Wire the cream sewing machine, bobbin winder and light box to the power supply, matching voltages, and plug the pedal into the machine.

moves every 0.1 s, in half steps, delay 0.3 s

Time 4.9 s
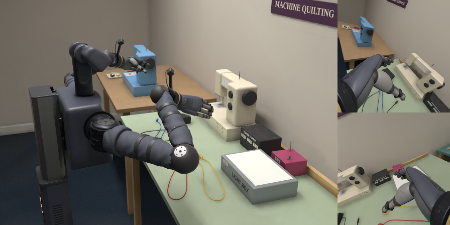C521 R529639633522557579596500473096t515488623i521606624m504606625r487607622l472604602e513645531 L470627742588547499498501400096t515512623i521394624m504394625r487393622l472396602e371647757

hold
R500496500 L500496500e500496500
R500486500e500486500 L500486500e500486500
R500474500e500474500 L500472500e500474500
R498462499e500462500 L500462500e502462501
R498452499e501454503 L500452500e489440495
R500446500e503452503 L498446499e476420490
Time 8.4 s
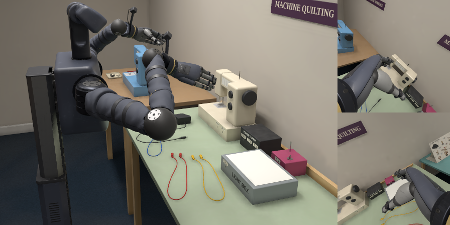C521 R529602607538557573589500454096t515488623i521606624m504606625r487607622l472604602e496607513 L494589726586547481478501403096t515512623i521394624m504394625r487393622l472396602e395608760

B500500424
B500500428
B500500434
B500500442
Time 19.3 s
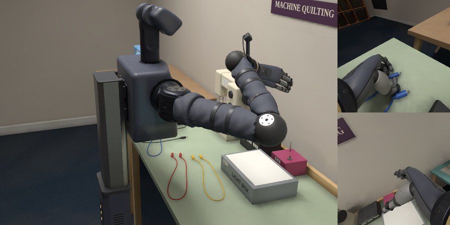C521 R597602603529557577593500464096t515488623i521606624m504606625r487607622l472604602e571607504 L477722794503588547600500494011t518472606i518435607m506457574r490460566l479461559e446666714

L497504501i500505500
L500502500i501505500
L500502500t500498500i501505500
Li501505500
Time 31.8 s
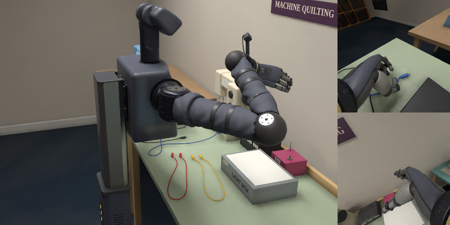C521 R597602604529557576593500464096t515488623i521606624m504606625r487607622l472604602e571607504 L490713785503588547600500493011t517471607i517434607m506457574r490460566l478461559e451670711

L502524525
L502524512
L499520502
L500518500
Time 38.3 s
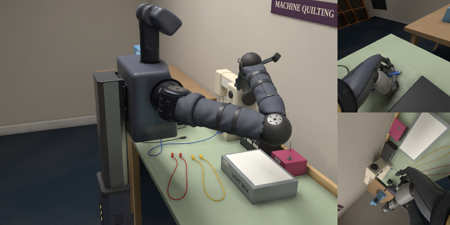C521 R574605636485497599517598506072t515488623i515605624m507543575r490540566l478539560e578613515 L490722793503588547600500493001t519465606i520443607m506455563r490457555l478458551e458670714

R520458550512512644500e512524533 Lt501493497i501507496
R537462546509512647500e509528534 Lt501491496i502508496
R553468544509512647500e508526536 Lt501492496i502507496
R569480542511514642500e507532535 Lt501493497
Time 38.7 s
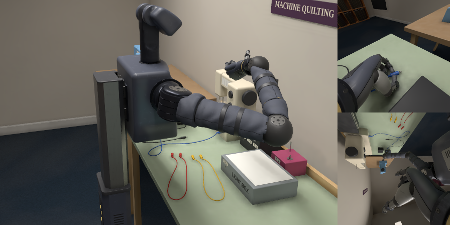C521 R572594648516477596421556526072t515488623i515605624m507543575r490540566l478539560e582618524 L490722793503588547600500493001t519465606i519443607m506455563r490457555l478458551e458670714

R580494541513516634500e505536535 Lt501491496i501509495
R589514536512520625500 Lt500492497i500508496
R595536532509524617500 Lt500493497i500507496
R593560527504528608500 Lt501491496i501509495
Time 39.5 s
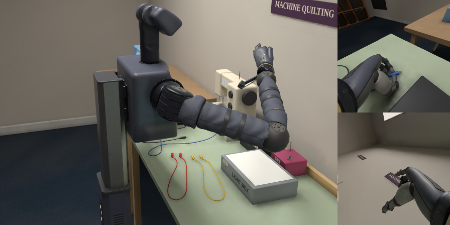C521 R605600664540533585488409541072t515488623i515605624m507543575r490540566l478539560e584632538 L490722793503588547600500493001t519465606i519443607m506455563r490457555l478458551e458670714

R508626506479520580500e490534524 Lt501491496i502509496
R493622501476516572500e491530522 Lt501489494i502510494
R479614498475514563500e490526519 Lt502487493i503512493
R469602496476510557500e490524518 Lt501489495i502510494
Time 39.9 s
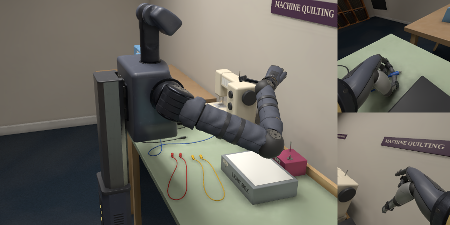C521 R614624667523560576548425545072t515488623i515605624m507543575r490540566l478539560e582638543 L490722793503588547600500493001t519465606i519443607m506455563r490457555l478458551e458670714

R466586494477506549500e491520516 Lt501487494i502512493
R466574492479504539500e493516512 Lt501489494i502510494
R469558491482502532500e493512510 Lt501490495i500510494
R473544493485502524500e494512508 Lt502489494i498512493
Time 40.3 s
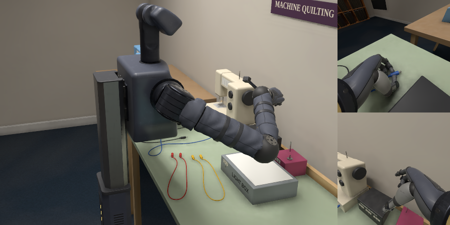C521 R607652666492578562583471548072t515488623i515605624m507543575r490540566l478539560e579646548 L490722793503588547600500493001t519465606i519443607m506455563r490457555l478458551e458670714

R481528494488500517500 Lt502487493i502512492
R486518496493500510500 Lt502485491i503514491
Lt502483490i503516490
hold
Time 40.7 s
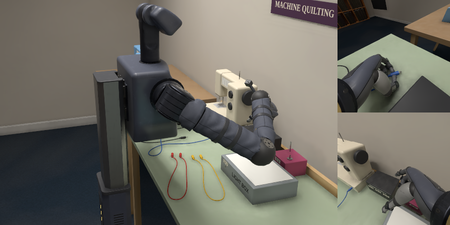C521 R601663664476581553588494548072t515488623i515605624m507543575r490540566l478539560e578648549 L490722793503588547600500493001t519465606i519443607m506455563r490457555l478458551e458670714

hold
Li503516489
hold
hold
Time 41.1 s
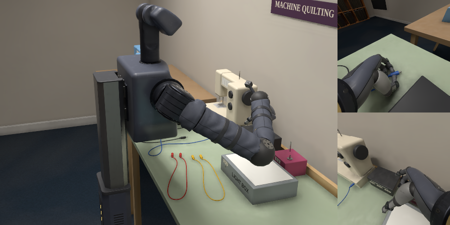C521 R599666663473582551588500548072t515488623i515605624m507543575r490540566l478539560e578649549 L490722793503588547600500493000t519464606i519443607m506455563r490457555l478458551e458670714

hold
hold
hold
hold
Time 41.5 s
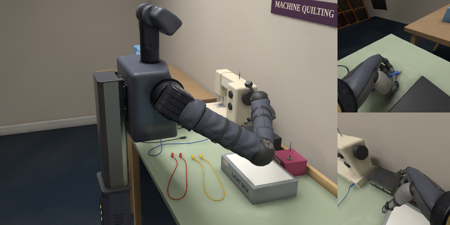C521 R599666663473582551588500548072t515488623i515605624m507543575r490540566l478539560e578648549 L490722793503588547600500493000t519464606i519443607m506455563r490457555l478458551e458670714

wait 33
R504510510498500499500t500505502i500490502 L500486500
R512522523 L501470498
R520532541496500498500t500504501i500491501 L502458494500508496500t501487494i503513492
R527538559494500498500t500506500i500495500 L509456484499518493500t501492497i502509495m500500499
R533538575493500495500i500496500 L525454461498532488500t500494497i501507496
R538540584493500495500t500505500i500495499 L544454438498542484500e436496477
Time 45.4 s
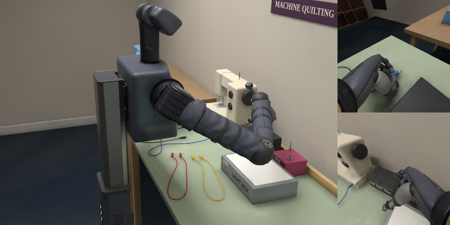C521 R602670668473583549588500548062t515492624i515595626m507543575r490540566l478539560e578649555 L491717792505588547600499491000t519464606i519443607m506455563r490457555l478458551e455669714

R539544582495502496500t500505500i500495496 L558460420496542483500t501492496i502508495m500500501e447498475
R535546571495502496500t500506500i500495493 L570468412496540485500t501490495i502510494e468504478
R527548555493502495500i500496492 L575478410497538488500t501488494i502511493e484508480
R520544539495500496500t500505496i500496492e486482557 L577482411496536490500t502486493i503513492e496510485
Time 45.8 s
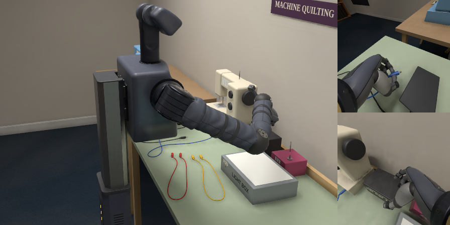C521 R609678683474585545587500549054t515498624i515590625m507543575r490540566l478539560e577648569 L498708782524588542594490468001t518465606i519443607m507455562r490457555l478458551e445669711

R513536525497500497500t500506493i500495493e495478537 L577484411494534489500t502485491i503514490e507510488
R508528512t499505493i500495493e499482523 L578488409493532491500t502483490i504516489e517512492
R505516504499502497500t499504493i500496494 L580492410495530491500e525514493
Rt500504492i501496496 L581492413494530493500t502482490i504517489e533518494
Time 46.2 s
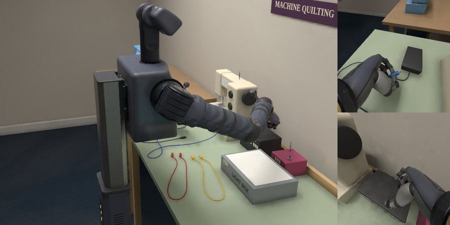C521 R614688694476588542587500549043t516505623i515583615m507543575r490540566l478539560e574644585 L515703762542586530581481444000t518465606i519443607m506455563r490457555l478458551e441670707

R500500500500500500500t501504492i501496498 L583496413494528493500t502484491i504516490e541520496
Rt501504493i501496499 L583498413494528493500t502483491e546520494
Rt501504496i501495500 L584500416493528495500t501487493i503513492m500500499e552520490
R500498500t500504497i500495500 L584504416493526495500t501489495i502511494e560520486
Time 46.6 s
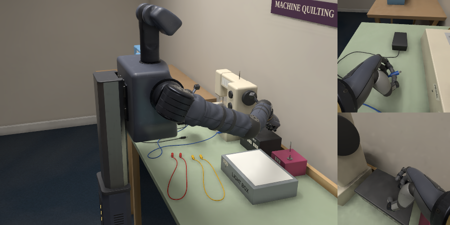C521 R615691695478588541588500548034t515512613i516577608m507543575r490540566l478539560e573642588 L533701742552584516565474428000t518464606i519443607m506455563r490457555l478458551e446673705

Rt500505498i500495500 L585510417495526496500t501492497i502509495e564520484
Rt500505499i500495500 L586514419494524498500e567520481
Rt501505500i501495500 L586518426494522499500t501491496m500500501e570516478
Ri501495500 L583524433496520500500e567512476
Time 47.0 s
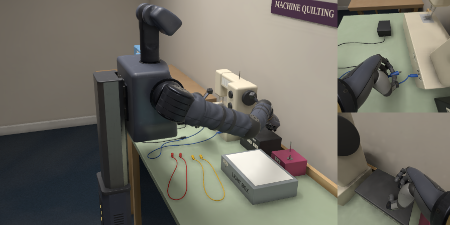C521 R615691695477588541588500548024t516518606i517571608m507543575r490540566l478539560e573642588 L554702721557582500546468417000t518465606i519443607m507455562r490457555l478458551e462679702

Rt501503500i501495500 L569526449498516499500t501489494i502511493
Rt500504500i500495500 L556526465498512499500t501487493i502513492
Rt500504500i500495500 L542524477499508502500t502485492i502515491
Rt500504500i500495500 L531520483499506502500t502487493i501513492
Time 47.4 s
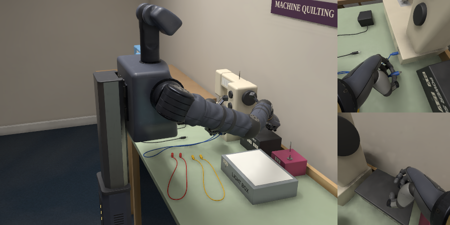C521 R615691695477588541588500548016t517523606i518564608m507543575r490540566l478539560e573642588 L571707706556582489534466412001t518465606i520443608m506455563r490457555l478458551e476682697

Rt501504500i501495500 L517512492i501512493
Rt501505500i501495500 Lt502492496i502508495m500500499
Rt501505500i501495500
Rt500505500i500495500
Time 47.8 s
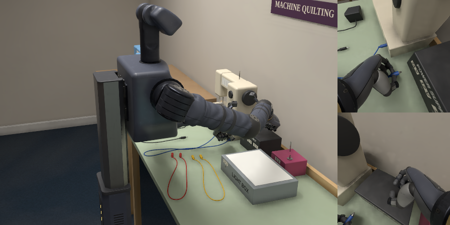C521 R615691695477588541588500548008t517528607i518558608m507543575r490540566l478539560e573642588 L578712702554583486530466411000t518465606i519444608m506455563r490457555l478458551e482682694

Rt500504500i500495500
Rt500504500i500497500
Rt500504500
R500506500t500504500 L506502502499500502500
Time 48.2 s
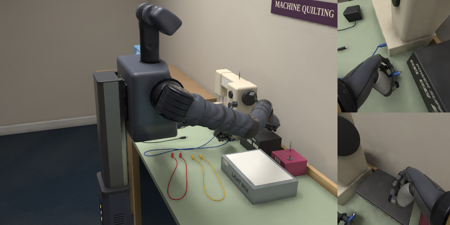C521 R615691695477588541588500548000t518533607i519553608m507543575r490540566l478539560e573642588 L578712702554583486530466411001t518465606i520444608m507455562r490457555l478458551e482682694

R498518499t500504500e499500502 L517504505500498504500
R498526499t500505500e498500504 L527506509499498506500
R501526498t500505500e498500504 L530508511497498507500
R501522498t500503498i501496498m500500499e498500504 L528506510497498507500
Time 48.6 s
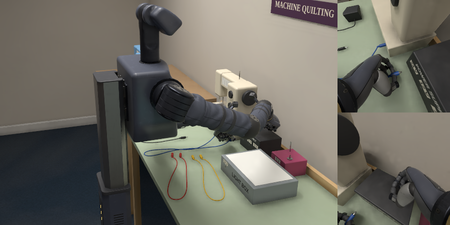C521 R615692695477588541588500548000t518537607i519551608m507543575r490540566l478539560e573642589 L579712702554583486530466411001t518465606i520444608m507455562r490457555l478458551e482682694

R501516498i501497498m500500497r500500497l501501498e501498503 L521504507
R498510499l501500497e501498503 L514502504
Rt501506497i501494496m500500497r500500497l501500497 L509500504
Rt502515491i503486490m500500497r500501498l500500498 L509500504
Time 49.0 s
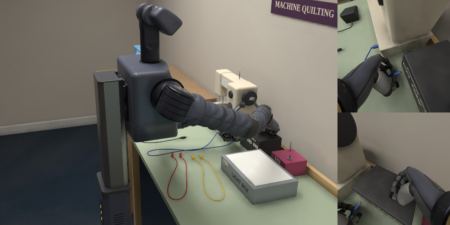C521 R615697695477588541588500548000t518540607i519551608m507543574r490540566l478539560e573642589 L585714704550586486533466412001t518465606i520444608m507455562r490457555l478458551e490681694

Rt504522484i505479483m500500497r500500497l500500498 L509500504
R501508498t504523483i505478482m500500497l500500498 L507500503
Rm500500497r500500497l501501498 L507500503
Rm500500497r500500497l501501498 L507500503
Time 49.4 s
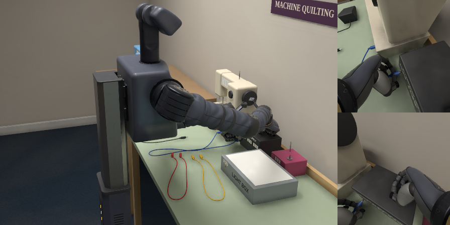C521 R615697695478588542588500548000t518541606i519552608m507544570r490541562l479539556e573642589 L587714705550586486533466412001t518465606i520444608m507455562r490457555l478458551e493680693

Rm500500497l501501498 Lt502489495i501510494m500500501
Rm500500497r500501498l500500498 Lt503487494i502512493
Rl500501498 Lt503485492i502513492
Rm500501498r499501498 Lt503484491i503514491
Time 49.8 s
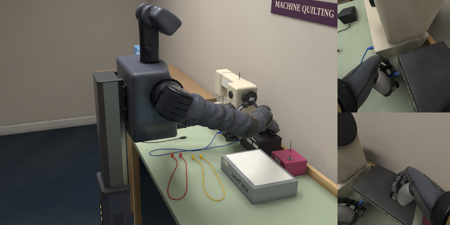C521 R615697695478588542588500548000t518542605i519550607m507544566r490540559l479540554e573642590 L588714705549586486533466412001t518465606i519444608m507455562r490457555l478458551e494680693

R499510497r499501499l500501499 L504500502t503481489i504517489
R496514494 L510498502500498500500t503479486i504520485
R494520493r500502499l500501499e502500494 L514498504500496500500t504476484i505521483
R493524491e505498493 L518498503500494500500
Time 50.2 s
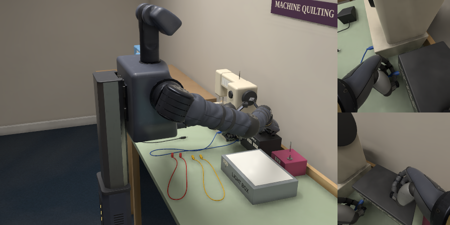C521 R615697695478588542588499548000t518542605i519551607m507544563r490541557l479541552e573642590 L589714706550586486533466412000t518464606i519443608m506455563r490457555l478458551e494680693

R493530491e501504494 L520496504500494500500
R491534490 L520496504500494500500
R491536490 L523496503500494500500
L526494505501494498500
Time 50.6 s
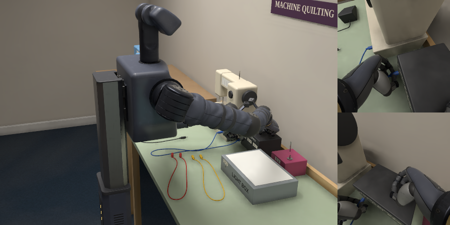C521 R614697695478588543588498548000t518542605i519551607m507545563r490543556l478542551e574641589 L590714706550586487536466413000t518464606i518443608m506455563r490457555l478458551e496679693

R492536492 L526494505
Lt504478485
hold
hold
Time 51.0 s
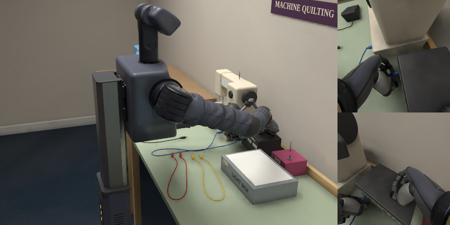C521 R614697694478588543588498548000t518543605i519552607m507545563r490543556l478542551e574640588 L591714706550586490541466415000t516463605i518442608m506455563r490457555l478458551e499679691

hold
hold
hold
hold
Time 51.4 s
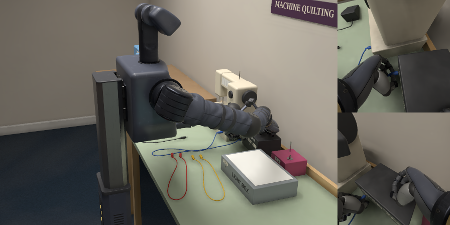C521 R614697694478588543588498548000t518543605i519552607m507545563r490543556l478542551e575640588 L592713707550586490541466415000t516463605i518442608m506455563r490457555l478458551e500679691

hold
hold
hold
L509498499500506500500
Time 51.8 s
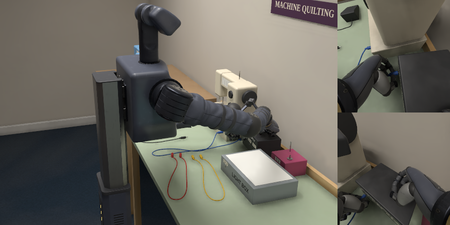C521 R614697694478588543588498548000t518543605i519552607m507545563r490543556l478542551e575640588 L592713707550586490541466415000t516462605i518442608m506455563r490457555l478458551e500678691

L504500500500510500500
L499502502500512500500
L498502504498510499500
L498502504500506500500
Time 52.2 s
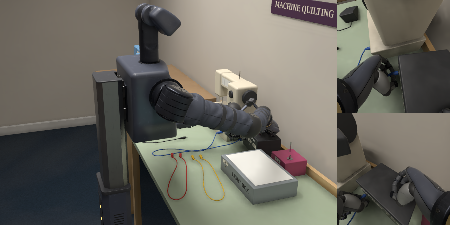C521 R614697694478588543588498548000t518543605i519552607m507545563r490543556l478542551e575641588 L592713707550586489539466414000t516463605i518442608m506455563r490457555l478458551e500678692

R493534497 Lt504479486i505521485
R494524498 Lt503483489i504518489m500500499l500499499
R498512499 Lt502488492i503514492r500499499
R499498502 Lt502490494i502512494
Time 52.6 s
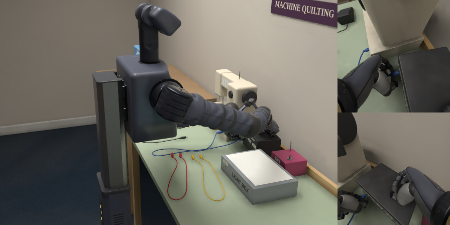C521 R614697693478588543588498548000t518543605i519552607m507545563r490543556l478542551e575641588 L592713707549586486533466412000t517463606i518442608m506455563r490457555l478458551e498679693

R501480503 Lt503487492i503514492
R503456503 Lt503484490i503515490r500500501l501501501
R504446502499504502500i505479482 Lt503482489i504517489m500500501
R508462501499520508500t502514489i503486488m500500502r500499502l500499501 Lt503480487i504519487
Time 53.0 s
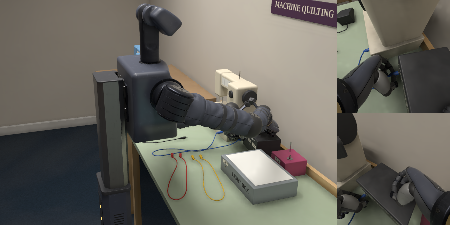C521 R614697694477588541588500548000t518542606i519551608m507545563r490543556l478542551e575640588 L592714707549586486533466412000t517464606i518443608m507455562r490456555l478457550e497679693

R516482503496534514500t501505496i501495496m499499507r500499504l501498505e498480521 Lt504478485i505521485
R522496505497542518500t500489501i498512500m499498508r500497507l500499506e490484533 Lt503481488i504518488m500500499
R524500506496546520500t500493502i499505501m500499505r500498508l501498507e486480542 Lt503482489i504517489
R522502505496546520500t500488502i498512501m500500502e481480549 Lt503480487i504519487
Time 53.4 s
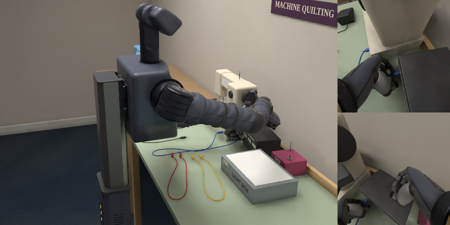C521 R615688694478588543592504539000t518542605i519551607m507544564r490543557l478541551e577636587 L592714707549586486533466412000t517464606i519443608m506455563r490456556l478458551e497679693

R522500505495542517500t500495500i499505500m500500502r500500502e475480548 Lt504478484i505521485m500500501
R516500504496532514500t499488500i498513500r500500501l500500501 Lt504477483i505522484m500500501
R510502502497520507500t499483502i498517501m500500502r500500501
R506502501498510504500t497482510i498523514m500501502
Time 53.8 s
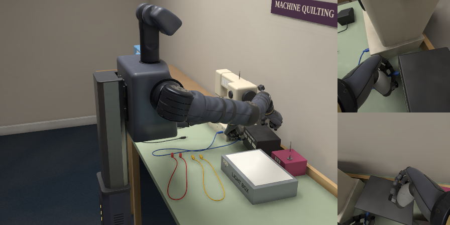C521 R621688695480586547598519506004t518533607i518561608m506543571r490540565l479539559e574632596 L592714707549586486533466412000t517464606i519443608m507455562r490456556l478458551e497679693

R502502501t498482516i498519517
R500514500t500488514i499511512
R498528499t500493508
R498534499t500498502
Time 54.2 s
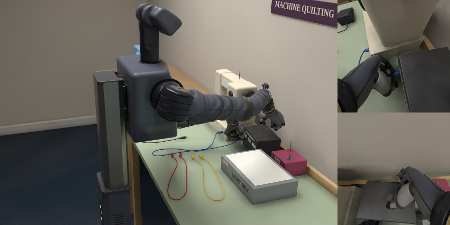C521 R622688696482586549597524493034t516515613i515583617m506543573r490540566l479539559e570630602 L592714707549586486533466412000t517464606i518443608m507455563r490456556l478458551e497679693

R497530501t499499500
R500518500
R500508500
Rt500499500
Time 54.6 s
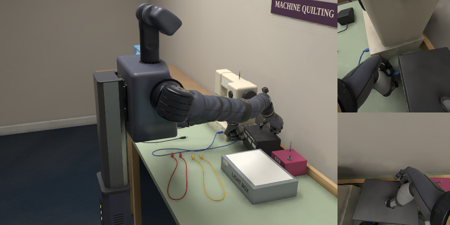C521 R622693696482586548597524493047t515505624i515590625m506544574r490540566l479539560e569632604 L592714707549586486533466412000t517463606i518443608m507455563r490456556l478458551e497679693

hold
hold
R494502499 L506502502500498500500
R488504497 L511500505500496500500
R488506497 L515500506500494500500
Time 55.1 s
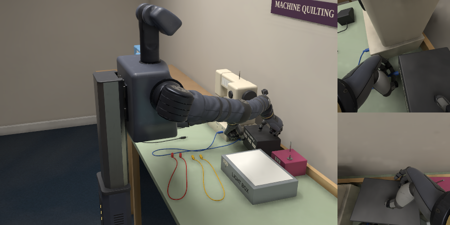C521 R622695696482586549597524493048t515504624i515590625m506544574r490540566l479539560e568633604 L592714707549586486533466412000t517463606i518443608m507455563r490456556l478458551e497679693

R489506500 L519500506498494499500
R489508500 L522500505498494499500e521490502
R487508499i500495500 L524496504500494500500
R491508501i499492501 L524496504500496500500
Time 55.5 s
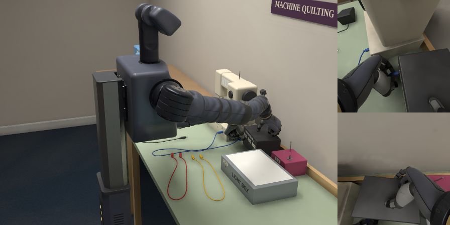C521 R620695695482586549597524493049t515504624i515592624m506544574r490540566l479539560e569634602 L592714708549586487536466413000t515463606i518443608m507455563r490456556l478458551e499678693

Ri499490501 L523496501501496498500
Ri499488502 L523496501t508479485
Ri499486502
Ri499485502
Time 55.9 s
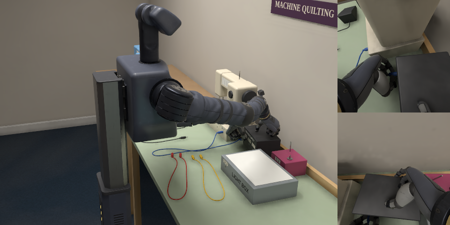C521 R618695695483586549597523493052t515504624i516597624m506544574r490540566l479539560e570635600 L594714708549586489540466415000t512462605i518442608m507455563r490456556l478458551e502677692

Ri499484501
Ri499483501
R499504506i499482501 L513498501501504498500
R506502507i499482501 L504498500501510498500
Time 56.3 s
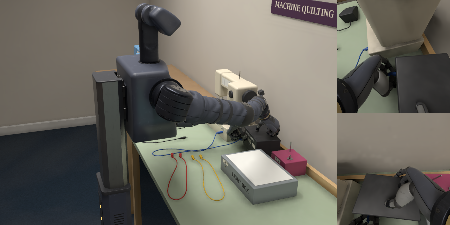C521 R618695695484586549597523493051t515504624i515596624m506544574r490540566l479539560e570635600 L594714708550586489541466415000t511462605i518442608m507455563r490456556l478458551e502677692

R510500507i500483500 L497500501500512500500
R508496506i501486500 L494500499498510499500
R502496505i502490500 L494500499500506500500
Ri502493500 Lt507480486i504521485
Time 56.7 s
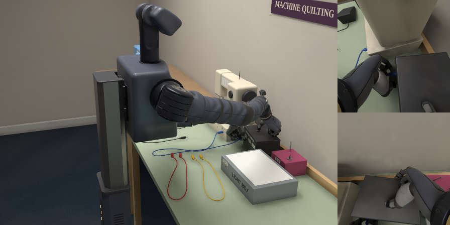C521 R620695695483586548597523492047t515504624i513588625m506544574r490540566l479539560e570634601 L594714708550586488537466413000t512462605i519443608m507455563r490456556l478458551e501678693

R496496505i501496500 L496500500t506484490i503517489m500500499r500500499l500499499
Ri501498500 Lt505488493i502513492m500499498r500499498
Ri501499500 Lt505490494i502511494m500500499r500500499
Ri501501500 L500500500t504490494
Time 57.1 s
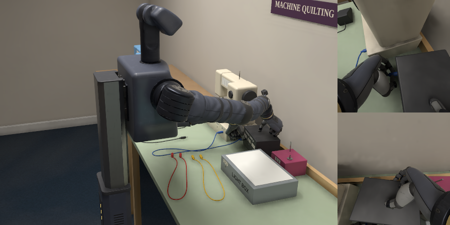C521 R622695695482586548597524493044t515504624i515582625m506544574r490540566l479539560e568634603 L593714708549586486533466412000t513463606i519443608m507455562r490456556l478458551e499678694

R497498501i501501500 Ll500501501
Ri501502500 L506498501t503485491i498513491m500500501r500500501
Ri500502500 L515496500t503483489i497515490
Ri500502500 L516496498t505481488i500518488
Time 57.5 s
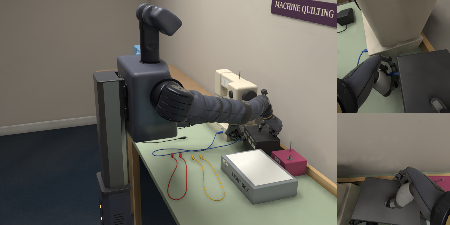C521 R621695696482586548597524493046t515504624i515585625m506544574r490540566l479539560e568634603 L593714708549586486534466412000t515464606i524444608m507455561r490456555l478457550e498678694

Ri499503500 L512496498t507479486i504520486l501500500
L509498499t504489494i502511494
L504498500t501500500i501500500l499500500
Ri500501500 L500500500t501502500i500499500l499500500
